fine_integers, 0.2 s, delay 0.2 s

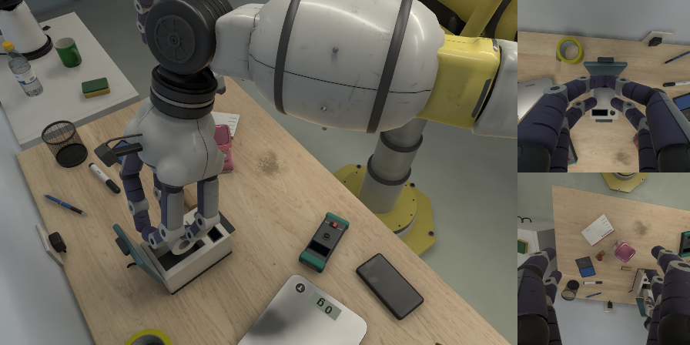R 729 0 262, 0 0 -100, -34 94 0, 202, tips 29 -117 235, 29 116 235, -29 116 235, -29 -116 235. L 903 308 167, 33 8 -94, 24 -97 0, 0, tips 29 13 229, 29 -8 228, -29 -28 236, -29 29 235. Camera 897 695 742, -26 -57 -78, -90 43 -1
72875,17,26205,5347,-30956,-4,20170,2949,-11659,23465,2948,11636,23472,-2948,11636,23472,-2948,-11636,23472,90273,30811,16657,-30322,-3623,-5343,0,2940,1282,22927,2948,-822,22791,-2948,-2803,23560,-2948,2906,23534

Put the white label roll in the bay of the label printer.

72874,31,26196,5348,-30957,-1,20170,2949,-11659,23465,2948,11634,23473,-2948,11634,23473,-2948,-11634,23473,90290,30823,16718,-30322,-3633,-5334,829,2940,1533,22992,2948,-1163,22945,-2948,-1009,22860,-2948,1107,22848
